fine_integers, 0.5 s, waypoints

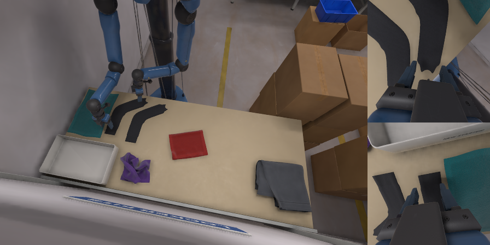R 584 -233 91, 14 0 -99, 0 -100 0, 57. L 315 -88 92, 11 -18 -98, -87 -50 -1, 61. Base. Camera 955 367 1186, -41 -7 -91, -18 98 0
58421,-23285,9121,-31313,-3,-2238,5661,31548,-8806,9170,26257,-15139,2783,6100,0,0,0

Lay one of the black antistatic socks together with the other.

58465,-23039,1831,-31353,-9,-2217,5661,31628,-8635,1769,26191,-15090,2777,6100,7,4,-2
